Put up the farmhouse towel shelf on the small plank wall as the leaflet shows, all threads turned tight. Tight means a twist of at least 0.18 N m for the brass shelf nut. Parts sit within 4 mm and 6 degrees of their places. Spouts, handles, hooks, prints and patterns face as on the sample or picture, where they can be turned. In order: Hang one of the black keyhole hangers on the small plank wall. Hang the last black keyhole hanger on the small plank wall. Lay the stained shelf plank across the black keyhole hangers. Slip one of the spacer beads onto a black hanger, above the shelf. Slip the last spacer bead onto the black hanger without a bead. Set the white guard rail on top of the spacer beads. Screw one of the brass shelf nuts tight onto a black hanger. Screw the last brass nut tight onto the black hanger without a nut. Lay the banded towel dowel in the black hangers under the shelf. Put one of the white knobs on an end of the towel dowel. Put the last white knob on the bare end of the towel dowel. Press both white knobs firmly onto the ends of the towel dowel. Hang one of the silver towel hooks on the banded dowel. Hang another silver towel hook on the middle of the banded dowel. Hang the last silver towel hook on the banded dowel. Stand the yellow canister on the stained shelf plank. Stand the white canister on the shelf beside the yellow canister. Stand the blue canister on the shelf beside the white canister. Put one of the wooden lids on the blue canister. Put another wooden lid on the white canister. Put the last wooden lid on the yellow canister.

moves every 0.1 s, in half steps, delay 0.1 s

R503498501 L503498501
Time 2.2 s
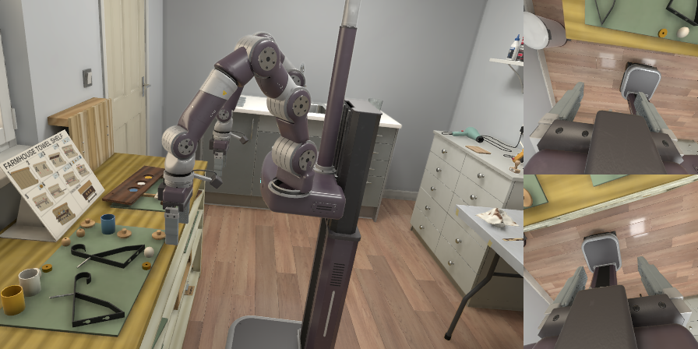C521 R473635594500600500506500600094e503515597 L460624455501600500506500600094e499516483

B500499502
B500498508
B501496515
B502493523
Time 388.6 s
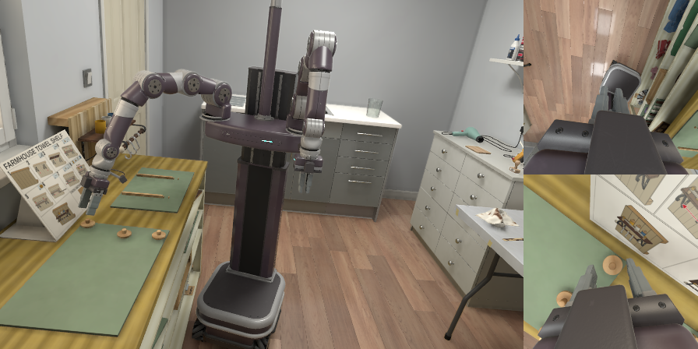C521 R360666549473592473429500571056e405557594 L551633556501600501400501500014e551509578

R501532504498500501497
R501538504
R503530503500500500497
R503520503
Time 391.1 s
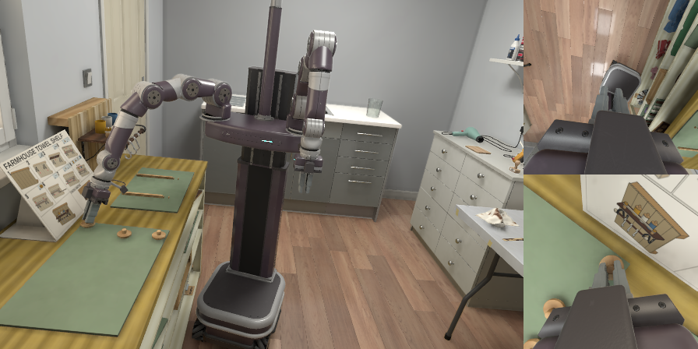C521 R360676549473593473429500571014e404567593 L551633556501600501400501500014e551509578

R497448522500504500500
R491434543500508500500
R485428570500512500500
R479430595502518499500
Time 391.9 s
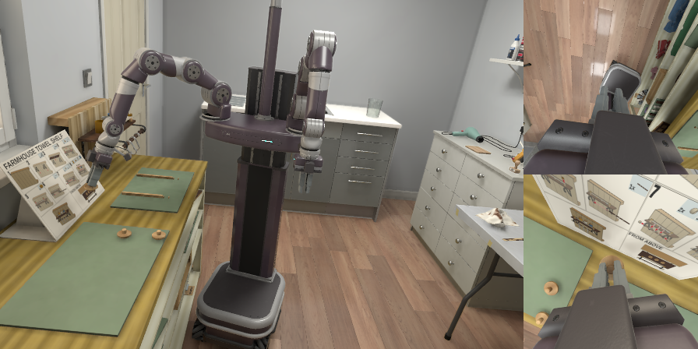C521 R354650577468592478444500583014e401539607 L551633556501600501400501500014e551509578

R475434614502524499500
R473432616502524499500
R475432616502526499500
R475432616500526500500
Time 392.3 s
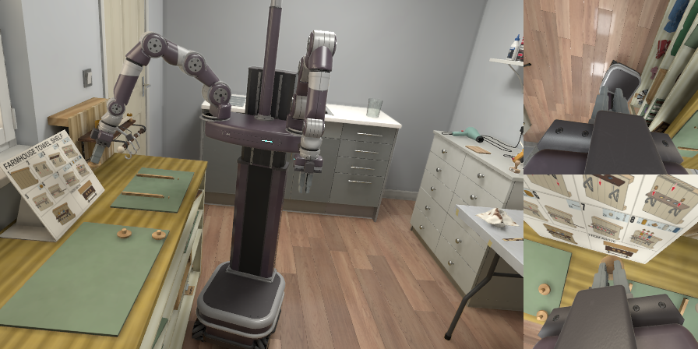C521 R348636600465592485460500592014e401525622 L551633556501600501400501500014e551509578

R475432616500526500500
R475432614500528500500
R477432615502528499500
R477434615502526499500
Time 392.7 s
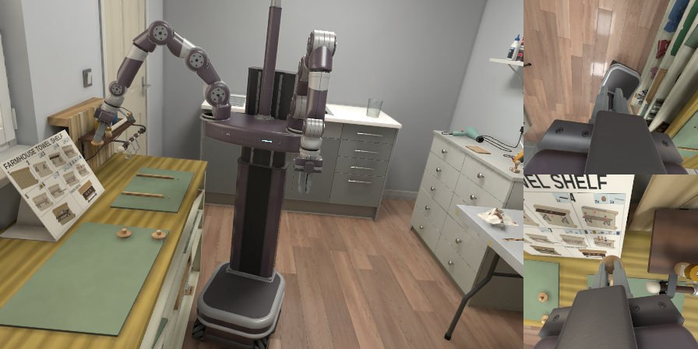C521 R343622624462592491479501598014e405514636 L551633556501600501400501500014e551509578

R477440615502526499500
R477446615502528499500
R475454616502528499500
R476460619500528500500
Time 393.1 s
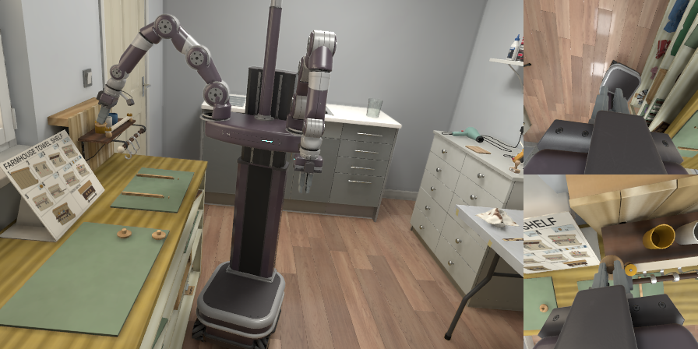C521 R338610648462593499498500600014e409508648 L551633556501600501400501500014e551509578

R477470621501528502500
R475478622503528501500
R475486622502526499500
R476492624502524499500
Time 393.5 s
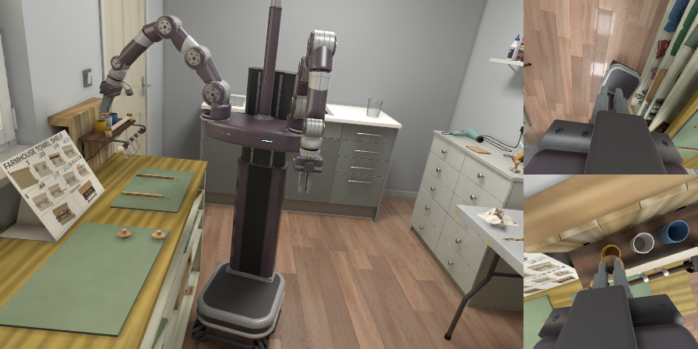C521 R332604674463593507518500598014e408509658 L551633556501600501400501500014e551509578

R475498626503524501500
R475502626501524502500
R478506619501522502500
R480510606503518501500
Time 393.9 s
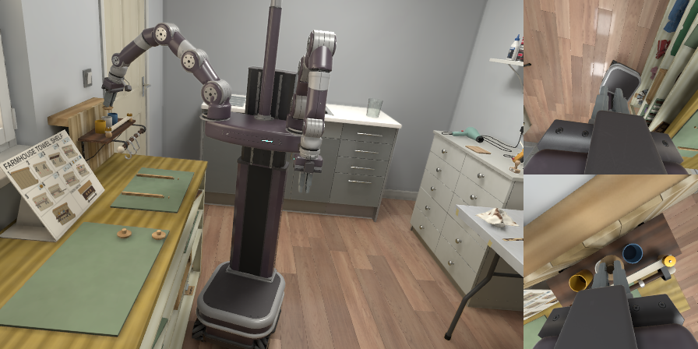C521 R326604700465593512535501594014e403517670 L551633556501600501400501500014e551509578

R489520567503512501500
R496524531
R501516508
hold
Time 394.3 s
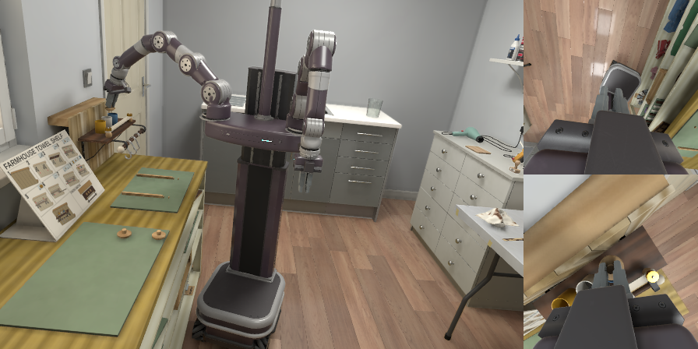C521 R323609713466593515541500591014e400525678 L551633556501600501400501500014e552509578

R502498499
hold
hold
R504500499
R509502495
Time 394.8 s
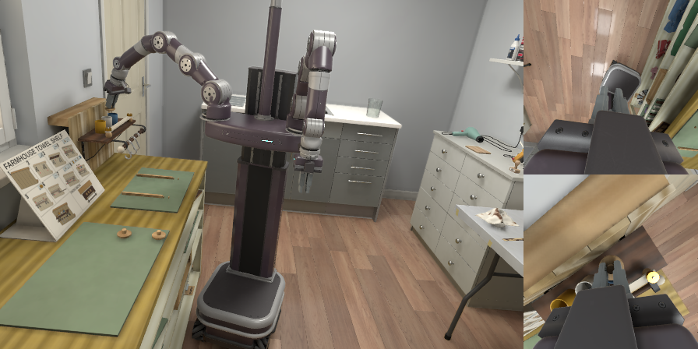C521 R323609713466593516542500591014e399525678 L551633556501600501400501500014e551509578

R514506491
R518508490
R515510493
R509510497
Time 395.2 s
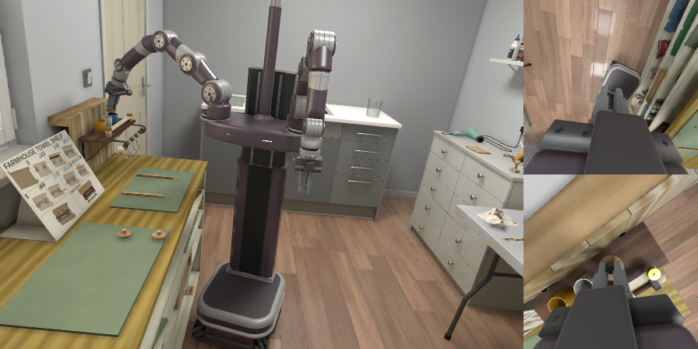C521 R325611711465592516542500591014e400524677 L551633556501600501400501500014e552509578

R504508499
R502508499
R502512499
R504518499
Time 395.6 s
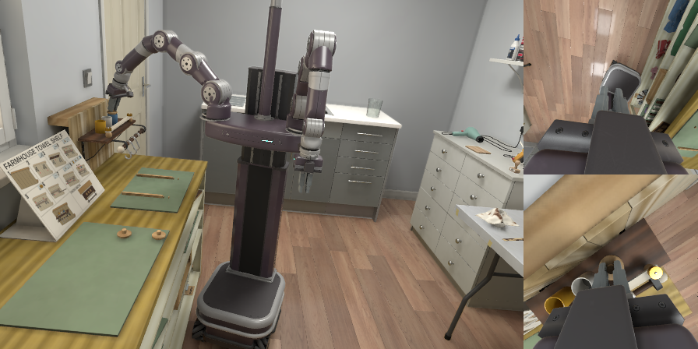C521 R326613711465592516542500591014e400524677 L551633556501600501400501500014e551509578

R504522499
R502526499
R500522500
R500516500
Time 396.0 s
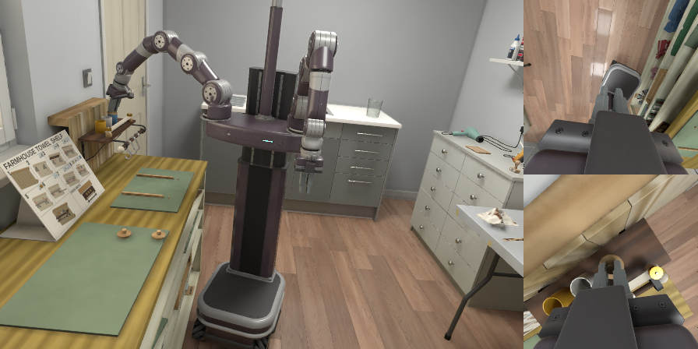C521 R327613711464592517542500591014e400525677 L552633556500600501400500500014e551509578

R500510500
R500506500
hold
hold
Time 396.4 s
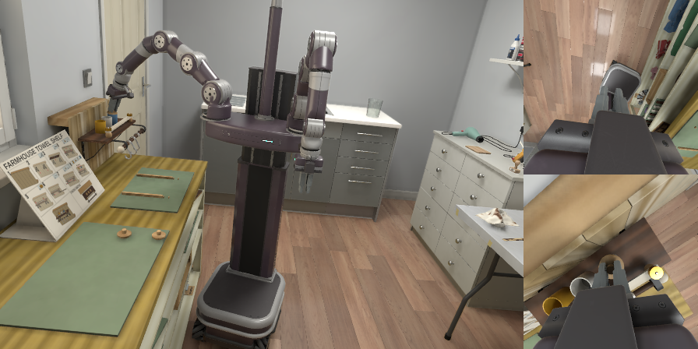C521 R326613711465592516542500591014e400525677 L551633556501600501400501500014e551509578

hold
R500502500
hold
R500504500497500499500
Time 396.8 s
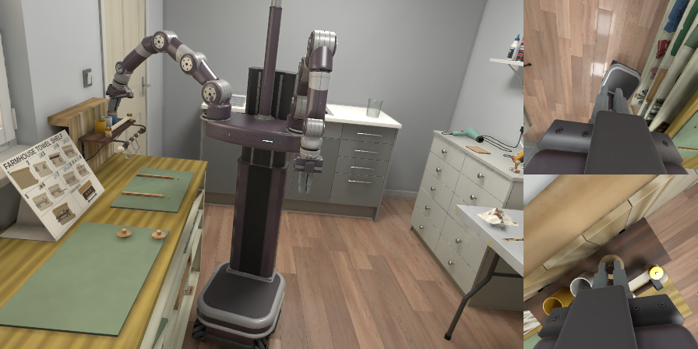C521 R326613711465592516542500591014e400525677 L551633556501600501400501500014e551509578

R500508500497500499500
R500514500499500496500
R500520500498500494500
R500526500496500495500
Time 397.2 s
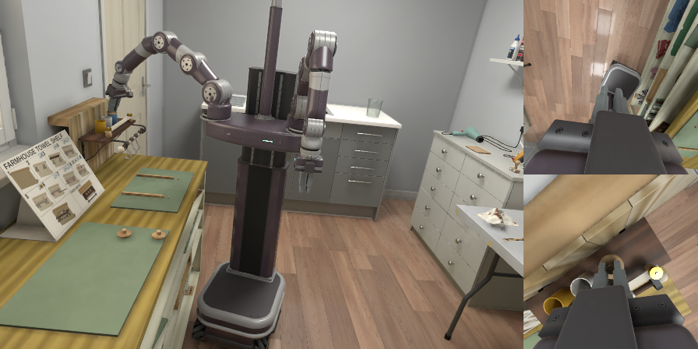C521 R326613711467593515542500591014e399525678 L552633556500600501400500500014e551509578

R500530500496500493500
R500534500
R498534501497500492500
R500524500
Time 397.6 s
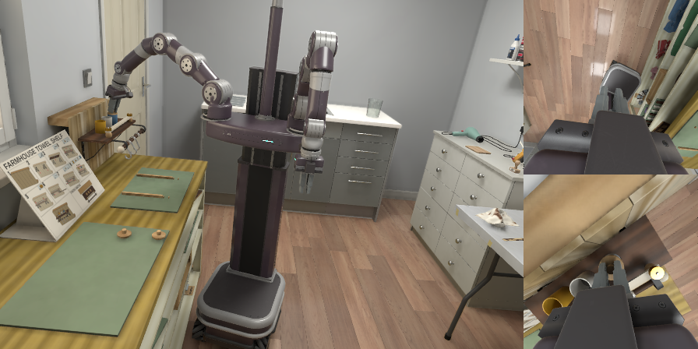C521 R326615711468594514542500591014e398527678 L552633556500600501400500500014e551509578

R500516500
R498510501
R500502500
R500500500
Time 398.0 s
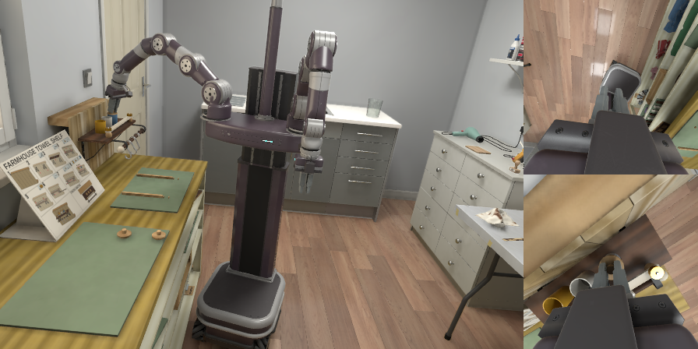C521 R326614711470595513542500591014e398528678 L551633556501600501400501500014e551509578

R500498500
hold
hold
R503498501499500503515
hold
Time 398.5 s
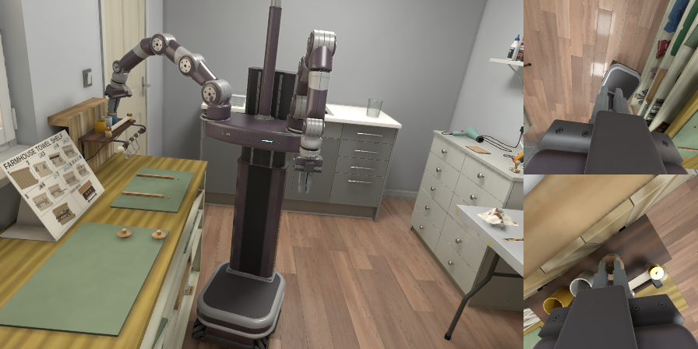C521 R326614711471595513542500591014e398528678 L551633556501600501400501500014e551509578

hold
R502496499
hold
hold
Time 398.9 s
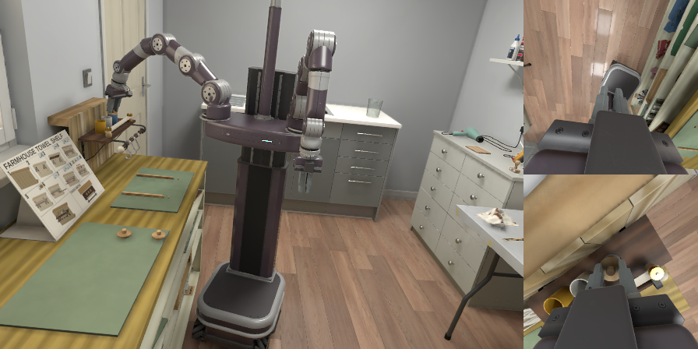C521 R326614711470595513542501591029e399527678 L551633556501600501400501500014e551509578

R504490499
R508474497
R513464487
R521462474501498497500
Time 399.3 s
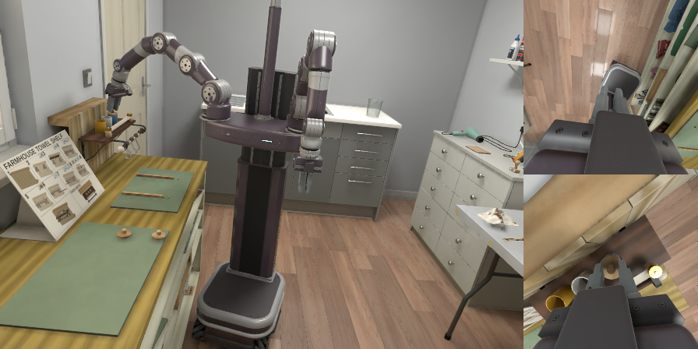C521 R326612711470595513542501591029e400525678 L551633556501600501400501500014e552509578

R534478449499492498500
R545508420499488498500
R555528404499486498500
R558536396499484498500
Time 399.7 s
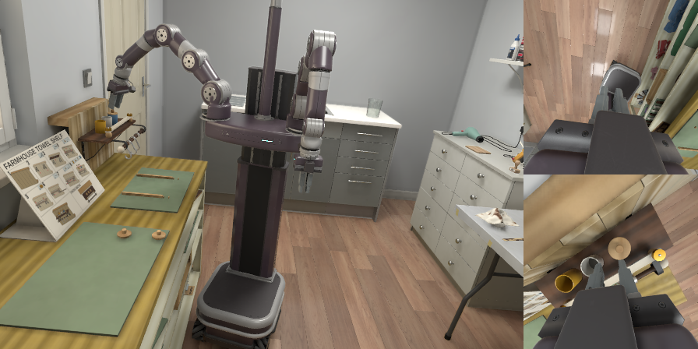C521 R333608700470595512537500593029e404517672 L551633556501600501400501500014e551509578

R558536396499482498500
R558536396497480497500
R560536396497478497500
R559536398499476496500
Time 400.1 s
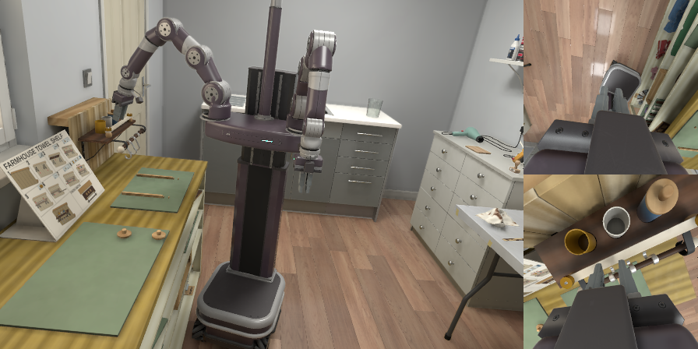C521 R346617678470595508524500597029e408511662 L551633556501600501400501500014e551509578

R559536398499474496500
R560536396499474498500
R556534397497472499500
R554532402499472498500
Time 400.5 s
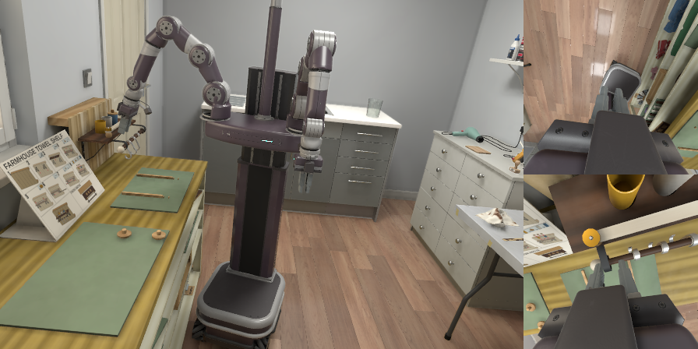C521 R358625656471596502506499600029e410510653 L551633556501600501400501500014e551509578

R553532405499472498500
R556534397499468498500
R559534392499464498500
R558536390499462498500
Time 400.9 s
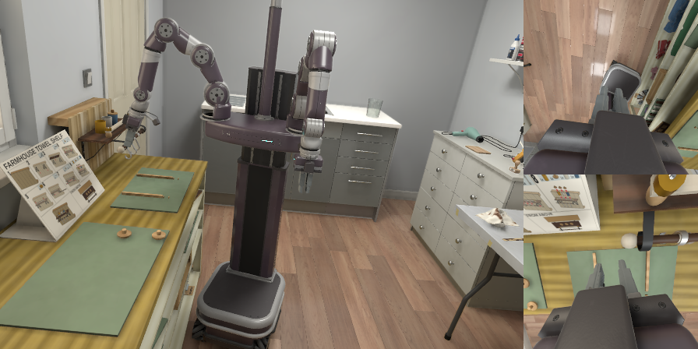C521 R370633635472596496484499599029e409512641 L551633556501600501400501500014e551509578

R559536392499462496500
R562536393499460496500
R562536395499460498500
R562536395499460498500
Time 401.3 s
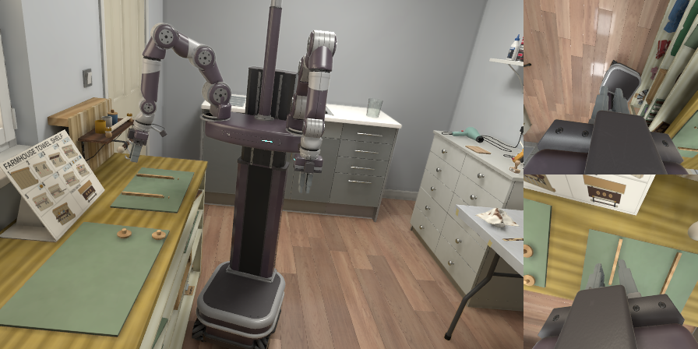C521 R383641612476597490457499590029e410517625 L551633556501600501400501500014e551509578

R560536396497460499500
R560536396497460499500
R561536398499460498500
R561536398499462498500
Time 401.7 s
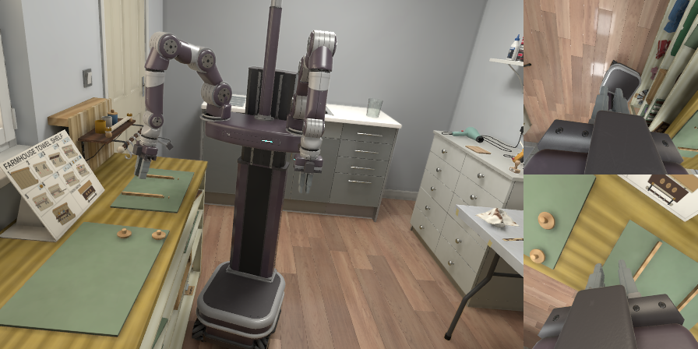C521 R396649590481597484432499574029e416525608 L551633556501600501400501500014e551509578

R561536398499464498500
R561536398499466498500
R561536398499468498500
R558536396499472498500
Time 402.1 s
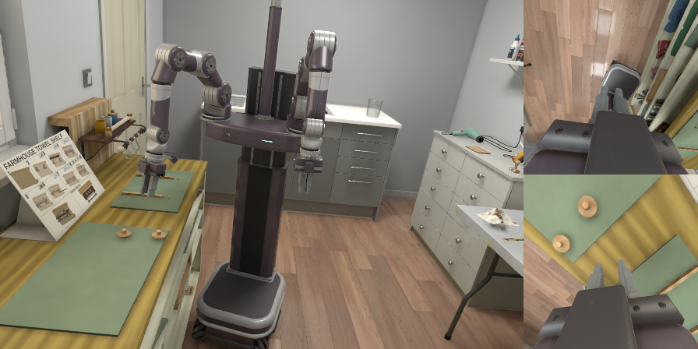C521 R410657568487597481415499553029e425534592 L551633556501600501400501500014e551509578

R555532406499476498500
R541522432500482500500
R527512455500488500500
R524510465500492500500
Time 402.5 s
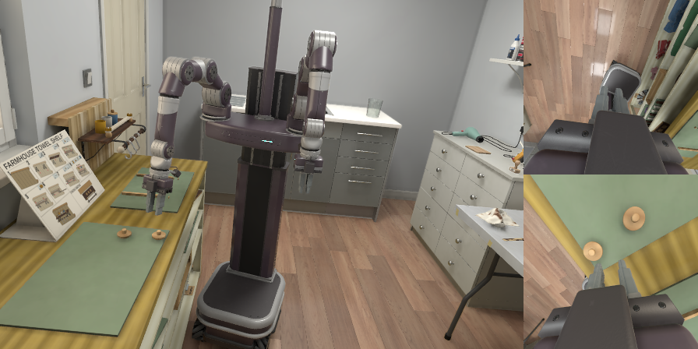C521 R420664549492598480407500537029e433542583 L551633555501600501400501500014e551508578

R521510468500492500500
R520508470498494501500
R517506475498494501500
R513506481
